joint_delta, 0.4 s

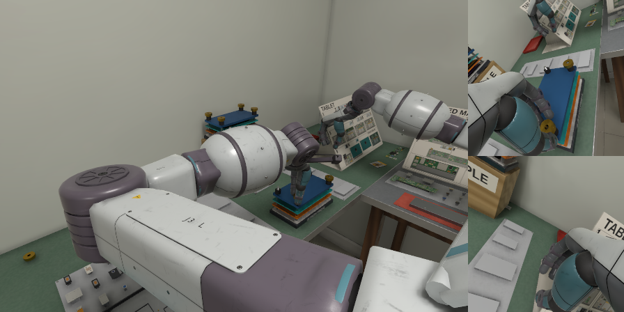R joints 48 67 -11 92 59 -69 17, 722 -628 983, -1 0 -100, 99 -16 -1, 29, tips 21 33 153, 34 83 154, 9 83 154. L joints 108 16 -94 111 -126 61 -128, 588 -233 969, 0 -1 -100, -64 77 0, 25, tips 23 -34 154, 34 -80 155, 9 -78 154. Torso joints 468. Base. Camera 152 390 1466, 69 -58 -44, -65 -76 -3

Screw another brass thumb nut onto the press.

R499500501498501501498499t500500500 L502479502443523483463504t500500499i500497500m500496500 B500500500
